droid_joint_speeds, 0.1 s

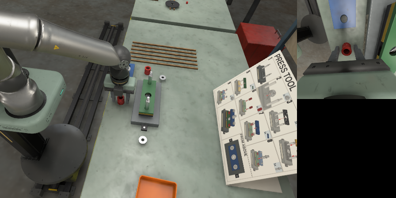R joints 54 30 70 118 -35 56 -56, 459 18 21, 0 0 -100, 100 0 0, 46. Torso joints 405. Base. Camera 558 -449 649, 2 61 -79, 99 9 9

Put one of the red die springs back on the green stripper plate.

[0.00, 0.00, 0.00, 0.00, 0.00, 0.00, 0.00, 0.95, 0.000, 0.000, 0.000, 0.00]
